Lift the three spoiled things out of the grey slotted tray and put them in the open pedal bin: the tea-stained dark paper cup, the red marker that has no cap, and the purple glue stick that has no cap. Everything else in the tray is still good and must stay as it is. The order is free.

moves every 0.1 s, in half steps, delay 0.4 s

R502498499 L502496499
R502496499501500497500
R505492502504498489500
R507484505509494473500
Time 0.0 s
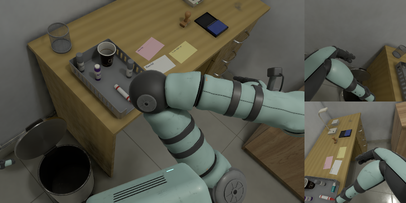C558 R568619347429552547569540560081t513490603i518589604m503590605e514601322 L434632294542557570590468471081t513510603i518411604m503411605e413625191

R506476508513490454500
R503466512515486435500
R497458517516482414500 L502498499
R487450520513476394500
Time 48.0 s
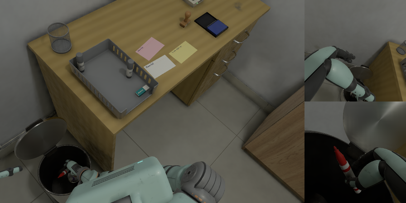C558 R443807337463592512437465570013t513524605i518550605m504550605e539738315 L434646294542558570590468471081t513510603i518411604m503411605e408642195

R504422500t500488500i500515500m500514500
R508410498t500484500i500518500m500518500e530500521
R509404496t500482500i500519500m500519501e527498523
R511408495t500481500i500519500m500519500e521498516
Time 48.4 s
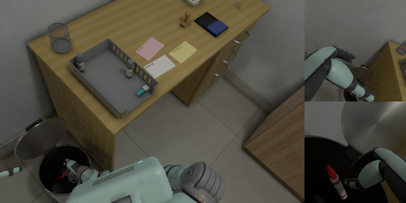C558 R443803337463592512437465570018t513522605i518552606m504552605e542739316 L434646294543558570590468471081t513510603i518411604m503411605e408642195

R512418497t500482498i500517499m500519500e516498510
R510436497i499512498e510498506
R509458496e504498505
R505478497
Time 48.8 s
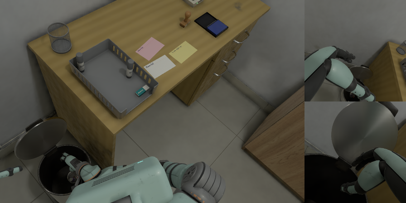C558 R444784336463592512437465570051t513507605i518571606m504570605e549739320 L434646294543558570590468471081t513510603i518411604m503411605e408642195

Ri500502499m500501500
hold
hold
hold
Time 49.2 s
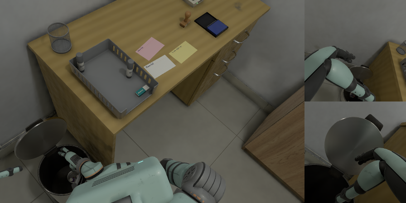C558 R446770335463592512437465569081t513490603i518587605m504588605e552739322 L434646294542558570590468471081t513510603i518411604m503411605e408642195

R502496499
hold
hold
hold
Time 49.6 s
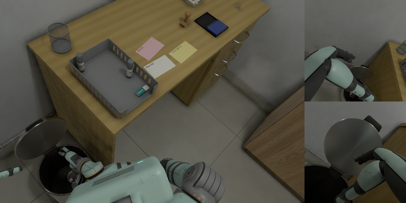C558 R446770335463592512437465570081t513489603i517585605m504589605e552739322 L434646294542558570590468471081t513510603i518411604m503411605e408642195

hold
hold
hold
hold
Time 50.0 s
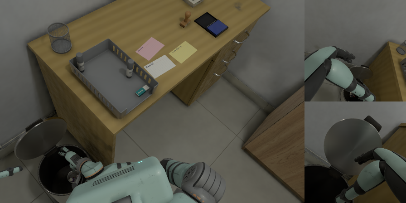C558 R446770335463592512437465570081t513489603i517585605m504589605e552739322 L434646294542558570590468471081t513510603i518411604m503411605e408642195

done
